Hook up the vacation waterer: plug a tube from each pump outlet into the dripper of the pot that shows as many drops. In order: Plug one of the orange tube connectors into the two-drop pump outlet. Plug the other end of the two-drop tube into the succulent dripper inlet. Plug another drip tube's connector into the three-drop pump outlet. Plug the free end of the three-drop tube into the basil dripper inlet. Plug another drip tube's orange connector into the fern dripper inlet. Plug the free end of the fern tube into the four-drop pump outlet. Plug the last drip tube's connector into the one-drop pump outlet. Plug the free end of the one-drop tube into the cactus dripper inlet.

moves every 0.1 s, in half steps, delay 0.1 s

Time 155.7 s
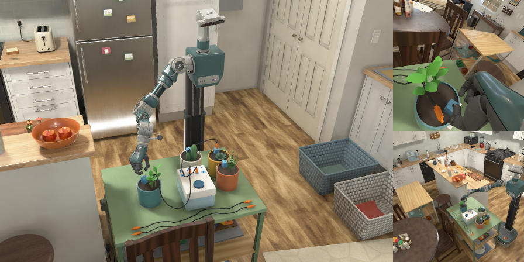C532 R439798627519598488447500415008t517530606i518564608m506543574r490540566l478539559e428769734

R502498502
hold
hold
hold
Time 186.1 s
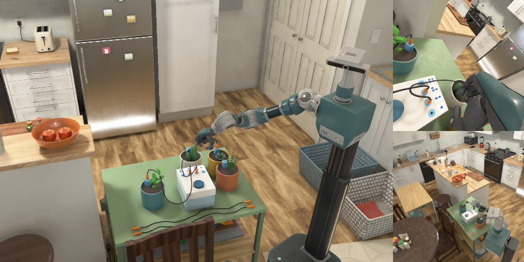C532 R515774647497600496419500559011t517528606i517566608m506543574r490541566l478539559e579760697

hold
hold
hold
hold
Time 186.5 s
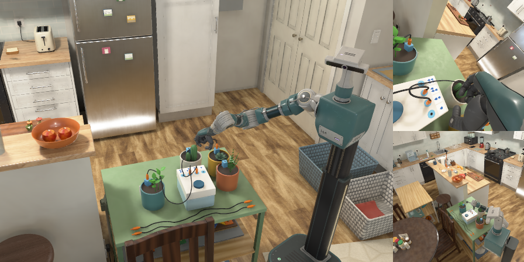C532 R515774648497600496419500559011t517528606i517566608m506543574r490541566l478539559e579760697

hold
hold
hold
hold
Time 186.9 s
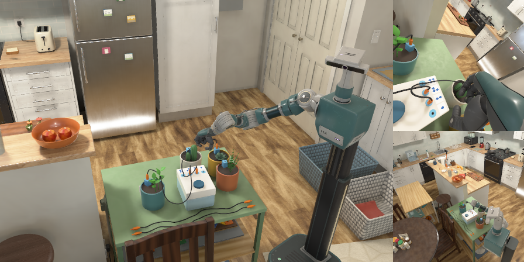C532 R515774647497600496419500559011t517528606i517566608m506543574r490541566l478539559e579760697

R503506478504506498500e483482483
R505512454506512494500e461444480
R507516444508516492500e449414479
R511520449511518491500e452410471
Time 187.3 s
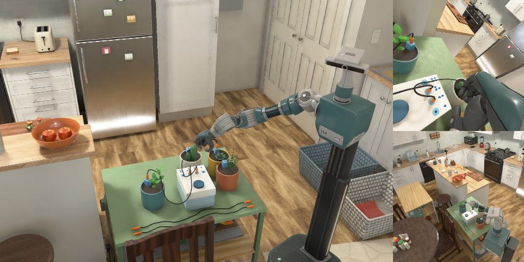C532 R515775642499600499422500562011t517528606i517566608m506543574r490541566l478539559e575755694

R517524447511520491500e459418454
R533536440511522489500e465428438
R550548433511522487500e474440426
R564554437511520489500e484460427
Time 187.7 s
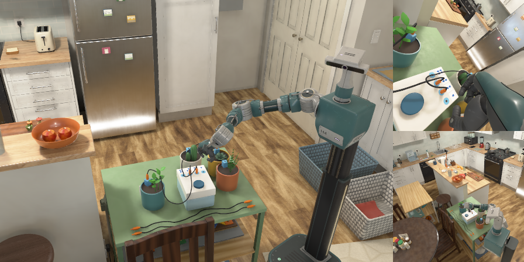C532 R521783628509599508434500575011t517528606i517566608m506543574r490541566l478539559e565735680

R573558448509520488500e494482436
R579562456507518488500e499496442
R580562460507516490500e503506446
R584562463507514490500e507516450
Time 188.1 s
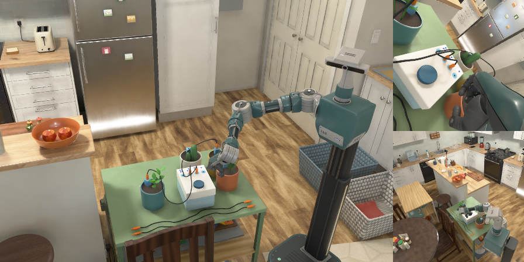C532 R534794618517598512444500583011t517528606i517566608m506543574r490541566l478539559e564733670

R588562469507514488500e509516454
R589560479505516488500e506506460
R589556491505516490500e504496470
R586548511503514490500e499486486
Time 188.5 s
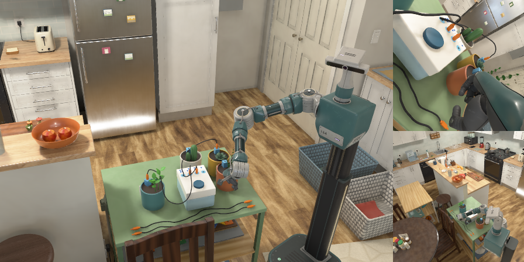C532 R555809612527595514456500590011t517528606i517566608m506543574r490541566l478539559e566736658

R577540528503512490500e496480502
R562538535502510492500e496486508
R546538531502506494500e499504510
R527538518502504496500e502512504
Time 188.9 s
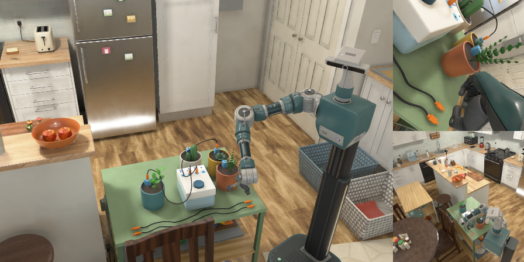C532 R569816616533594513463500593011t517528606i517566608m506543574r490541566l478539559e565734658

R512534507e504516498
R504520500e502508498
Re500502502
hold
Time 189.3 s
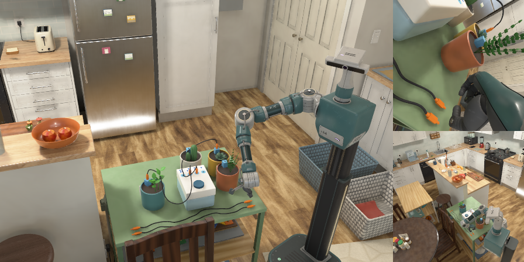C532 R573823619535593514464500593011t517528606i517566608m506543574r490541566l478539559e566737658

hold
hold
hold
R502502500
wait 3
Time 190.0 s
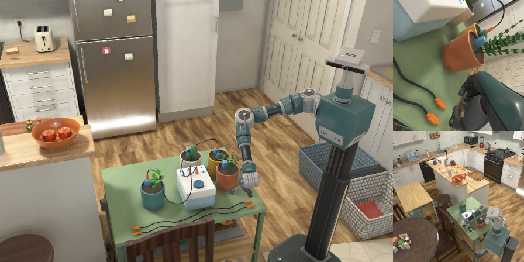C532 R573823619535593514464500593011t517528606i517566608m506543574r490541566l478539559e566737659

R504518498503500490500
R506534498507502478500
R506542500509502474500
R506542500507500476500
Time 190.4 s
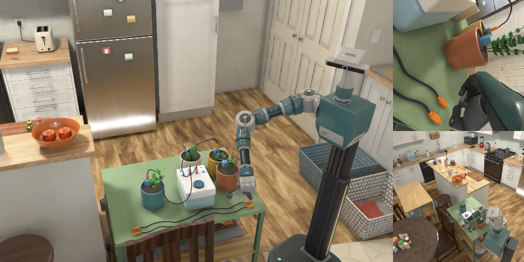C532 R574828619544588517465500594011t517528606i517566608m506543574r490541566l478539559e567740656

R508540500507500480500
R506538500505500484500
R504534500502500492500
R502528500
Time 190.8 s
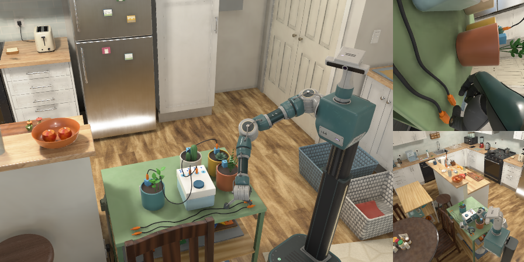C532 R575837619557580521465501594011t517528606i517566608m506543574r490541566l478539559e572749650

R502522500
R504518500
R504514500
Rt503499501
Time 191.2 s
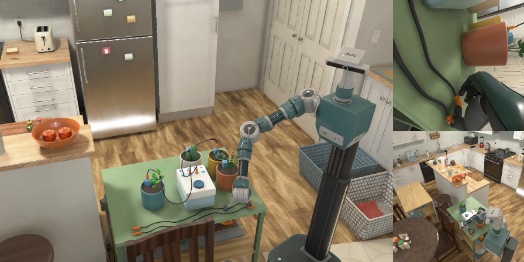C532 R574839619557580520465501594010t514529605i517566608m506543574r490541566l478539559e573751649

Rt505499502
hold
Rt505501502i500497500
Rt504504501i501495500
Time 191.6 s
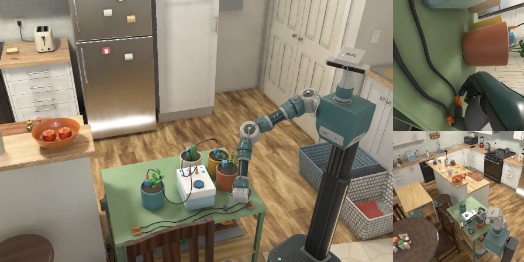C532 R574839619557580519465502594010t514529606i517566608m506543574r490541566l478539559e573751649

hold
Ri501495500
Rt504503500i500495500
Ri500495500
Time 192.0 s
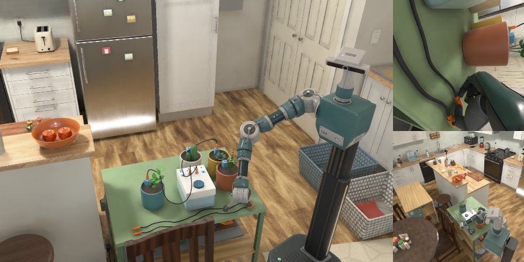C532 R574839619557580519465502594004t514532606i518560608m506543574r490541566l478539559e573751649

Rt504503500i501495500
Rt504503501i501495500
Rt504500500i500498499
Rt504503498i500496497m500500498r500500498l501500499
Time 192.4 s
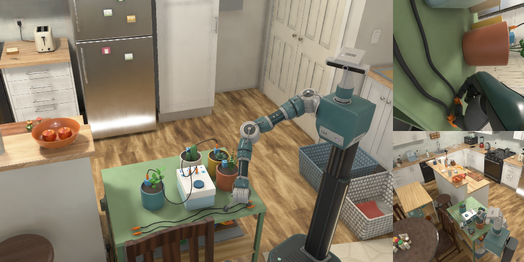C532 R575839619557580520465501594002t514533607i519557609m506543574r490541566l478539559e573751649

Rt504507496i501494495m501500497r500500497l501500497
Rt504507496i501493495
Rm500500497r500500497
Ri501493496m500500497r500500497l501500498
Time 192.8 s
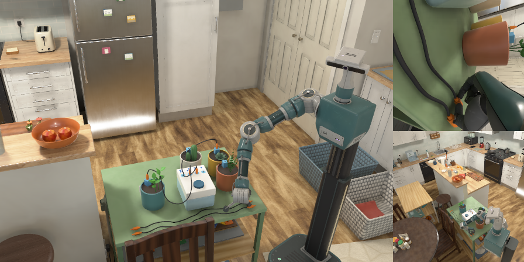C532 R575840619556580520465501594001t514534606i518557608m507543571r490540563l479539557e573751649

Rm500500497l501500498
Rm500500497r500500497l500500498
Rm500500497l500500498
hold
Rm500500497r500501497l500501498
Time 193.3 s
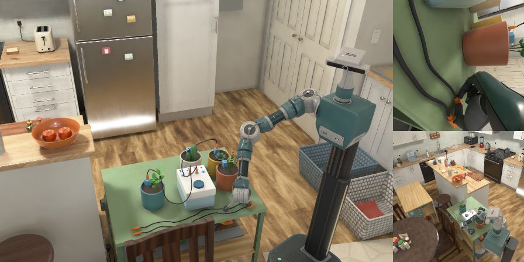C532 R575840619556580520465501594001t514534606i518558608m507544566r490540559l479539554e573751649

hold
R502502500500500500500
Rm500501498r499501499l500501499
R502502500
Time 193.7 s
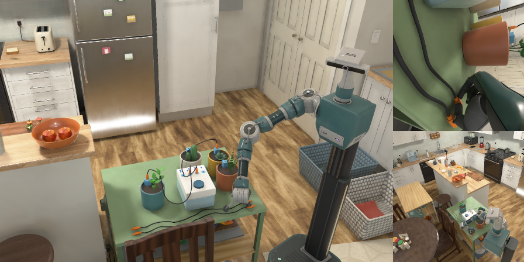C532 R575839619557580520465502594001t515534606i518557608m507544564r490541557l479540552e573751649

hold
R502502500500500500500m500501500r500501499l500501499
hold
hold
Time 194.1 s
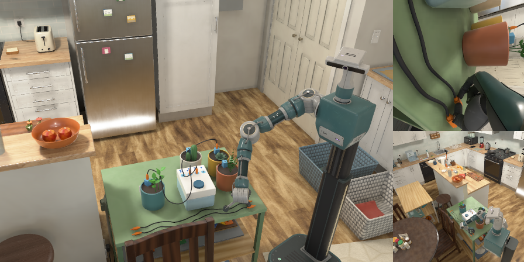C532 R575839619557580520465502594002t516534606i518557608m507545563r490542556l478542551e573751649

hold
Rt501505497i501494497
Rt500502499i500498499
Rt500499500i500501500
Rt500498500
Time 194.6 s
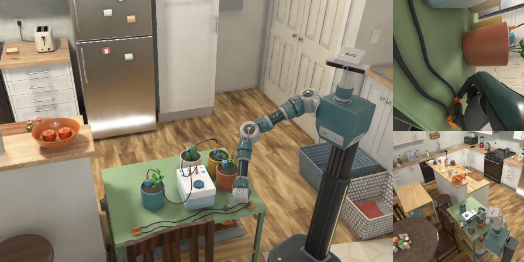C532 R574839619557580520465502594002t516534606i518557608m507545563r490542556l478542551e573751649

Rt501497500i500502500
Rt501497500i500503500
Rt501494502i499507500m500499502r500499502l500499501
Rt502494502m500499505r500497503
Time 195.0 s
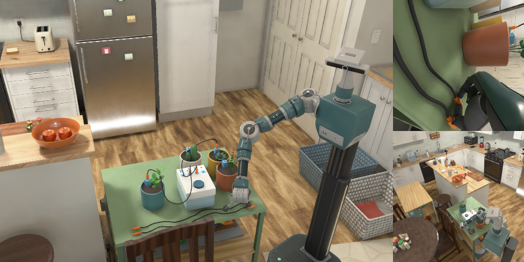C532 R574839619557580519465502594006t515532606i518560608m507545563r490542556l478542551e573751649

R504502498t502494501m500500506r500498506l501498505
Rt503495500m500500506l501499503
Rt504496500m500500506l501499506
R504504500m500499505r500500502
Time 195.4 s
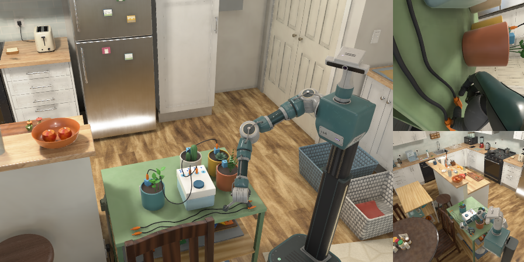C532 R574839619557580519465502594014t515526606i517565608m507544570r490540562l479540555e573751650

R506506500504500502500t504498501r500500502l500499504
R508506500t504498501r500500502l500500502
R510508501t505499501r500500502l500500501
R510514501r500500502
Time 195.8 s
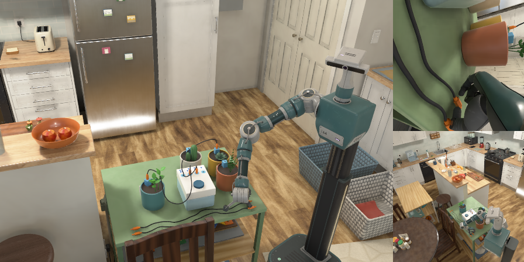C532 R575839620556580520466501594014t516526606i517566608m507544574r490540564l478539559e573751650

R508520500
Rt505499502
R510518503t507499502
hold
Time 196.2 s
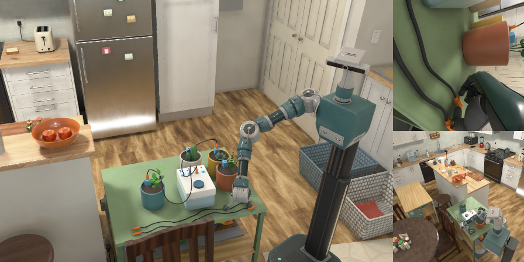C532 R574839619557580518466502594013t514527606i517566608m507544574r490540566l478539559e573751650

Rt508499501
Rt506502501i500497500
Rt504505500i501495500
Rt503505500
Ri501495500
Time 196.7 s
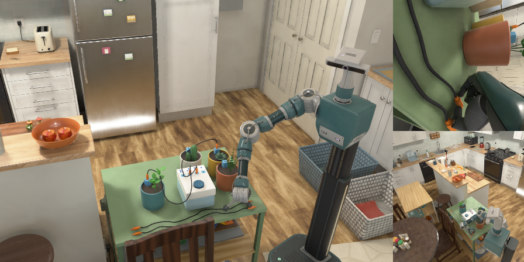C532 R575840619557580518466503594007t513531606i518562608m507544574r490540566l478539559e573751650

Rt504503500i500495500
hold
Rt501502500
Rt501498500i500499501
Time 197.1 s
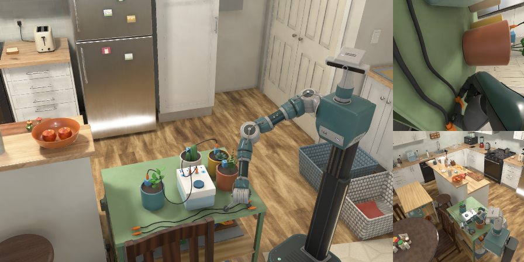C532 R575840620556580520466500594003t517533606i518559607m507544574r490540566l478539559e574752649

Rt501501499i500499500
Rt501504498i500496499m500500497r500500498l501500498
Rt501506497i501494498r500500497
Rt501505498m500500497l501500497
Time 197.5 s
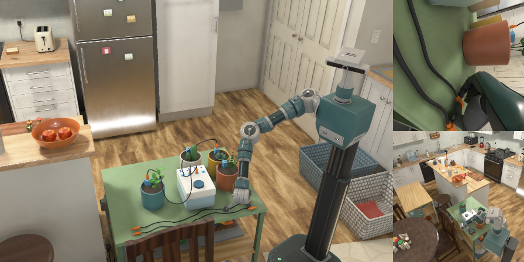C532 R575840620556580521466500594002t517534605i519559606m507544572r490540565l479539558e574752649

Rt501505498m500500497r500500497
Rm500500497r500500497l500500498
Rm500500497l500500498
R506506498t502508497i502490497m500500497r500500497l500500498
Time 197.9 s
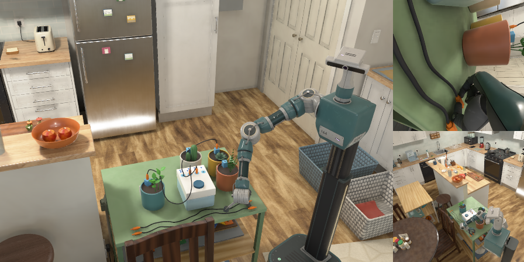C532 R575840620556580521465500594002t517535605i519559606m507544568r490540561l479539555e574752649

R506494498t503517491i504483491m500500497r500501498l500501498
R506478498498498500500t504526483i505475483r500501498l500501498
R500458496498494504500t503526482i505477482m500501498r500501498l500501498
R492444494498488508500t503524484i505479485m500500497r500501497l500501498
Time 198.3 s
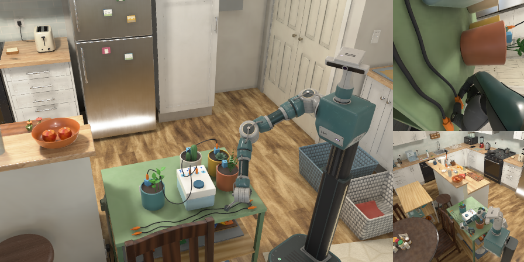C532 R575836619555581521463501593001t518534607i519557607m507544565r490541558l479541553e572749651

R487436489495482512500t502520487i504482488m500500497l500501498e478442507
R483430487493478514500t502516491i503486492m500500497r500501498l500501498e476424501
R481426487491474518500t501515491m500501499r499501499e478424505
R479426487491472518500r499502499e481432511
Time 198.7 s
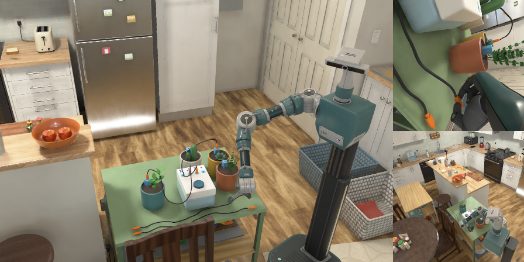C532 R570821617542587524449501586002t518534607i518557608m507544562r490542556l478542550e567734653

R476430491489470517500
R474436491487470517500r500501500
R470442494485470517500
R468446496485472515500
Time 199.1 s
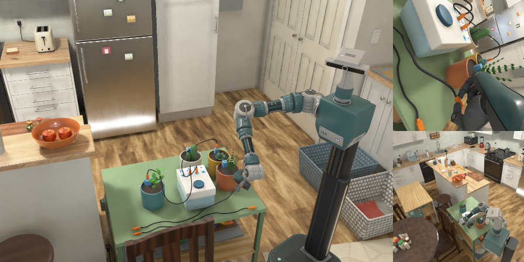C532 R563806615525594523430501572002t517534607i518557608m507545562r490543555l478542550e564722658

R468452500485472515500l500500501
R466456502485470515500
R462460504483470513500e497458550
R462462504481470513500e499466560
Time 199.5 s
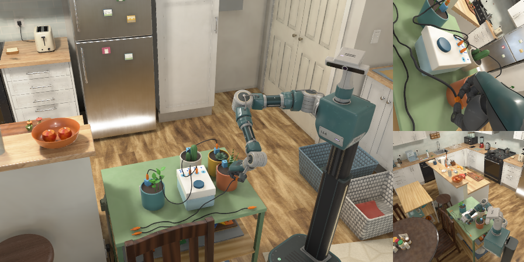C532 R556797615512598516418500557002t517534607i518557608m507545562r490543556l478542551e563716665

R460466508481472511500e502480570
R459470510479472511500e504488578
R459472512479470509500
R461474516479470509500t501516490i503485490m500500501
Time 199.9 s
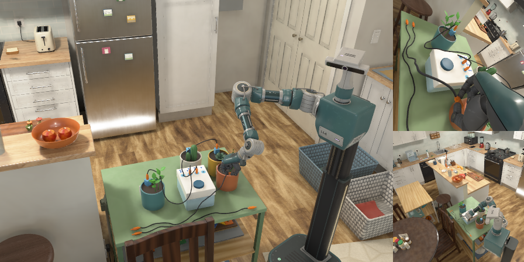C532 R544789616501600501406501534002t517534607i518557608m507545562r490543556l478542551e563710684

R465478520480470507500t502519488i504483488
R467478522478470507500t501516490i503485490l501500500
R468480526478472505500t502519489i504483488
R472482531478472503500t502522486i504480485
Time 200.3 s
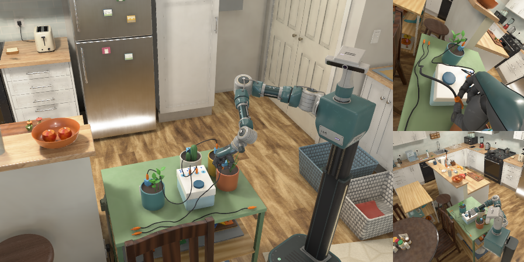C532 R536784621498599485401500513002t517534607i519557608m507545563r490543556l478542551e569711704

R474484533478470503500i504480486m500500499
R476486535478470501500
R478488539478470499500t503524484i505478483
R480490541478470497500t504526481i506476480
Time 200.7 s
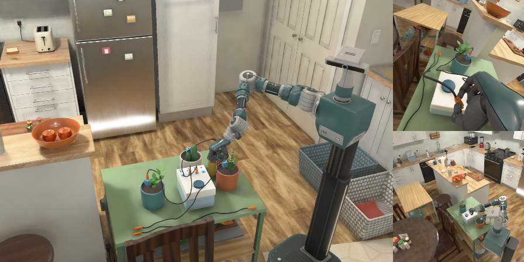C532 R531781627503596471400500493002t517535607i519557608m507545562r490543556l478542551e576713718

R482492543478470497500t505529478i507474477m500500501
R484494543478472497500t504527480i506475479
R488496543478472495500t503524484i505478483m500501500
R490496541480474495500t502520487i504481486m500501499r500501499l500500499
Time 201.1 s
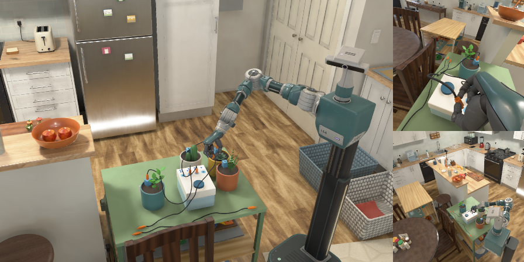C532 R527779637515589456405501468002t517535607i519557608m507545563r490543556l478542551e588716733

R490496539482476495500t502516491i503485490m500501498
R492498538484476493500t502514492i503486491m500500499
R494498538484474493500m500499500
R496498542482472491500
